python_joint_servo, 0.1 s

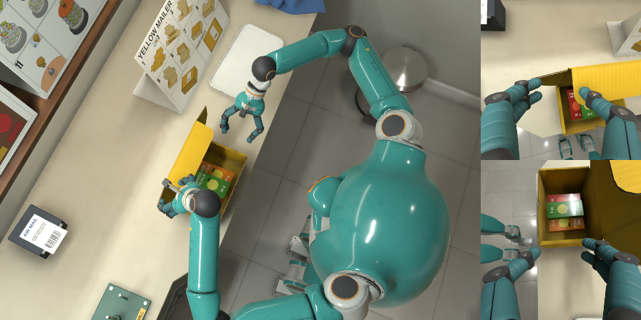R joints 65 68 -47 109 103 -68 51, 452 -139 972, 4 55 -83, 100 -3 3, 63, tips 0 -41 145, 12 40 147, -12 40 147. L joints 76 54 -42 110 67 -90 144, 540 132 1045, 47 -18 -87, -20 -97 9, 57, tips 0 37 146, 12 -37 146, -12 -37 146. Torso joints 472. Base. Camera 337 452 2390, 5 -34 -94, -92 -38 9
right.servo_j([1.141, 1.186, -0.820, 1.902, 1.802, -1.195, 0.897])
right.gripper.move(0.063)
right.move_thumb(0.000, -0.041, 0.145)
right.move_index(0.012, 0.040, 0.147)
right.move_middle(-0.012, 0.040, 0.147)
left.servo_j([1.334, 0.949, -0.729, 1.917, 1.168, -1.566, 2.514])
left.gripper.move(0.057)
left.move_thumb(0.000, 0.037, 0.146)
left.move_index(0.012, -0.037, 0.146)
left.move_middle(-0.012, -0.037, 0.146)
torso.move(0.472)
base.move(0.000, 0.000, 0.000)

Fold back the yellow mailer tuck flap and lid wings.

right.servo_j([1.130, 1.217, -0.805, 1.925, 1.785, -1.123, 1.148])
right.move_thumb(0.000, -0.040, 0.145)
right.move_middle(-0.012, 0.040, 0.146)
left.servo_j([1.335, 0.945, -0.735, 1.912, 1.164, -1.569, 2.518])
left.gripper.move(0.060)
left.move_thumb(0.000, 0.039, 0.146)
left.move_index(0.012, -0.038, 0.147)
left.move_middle(-0.012, -0.038, 0.147)
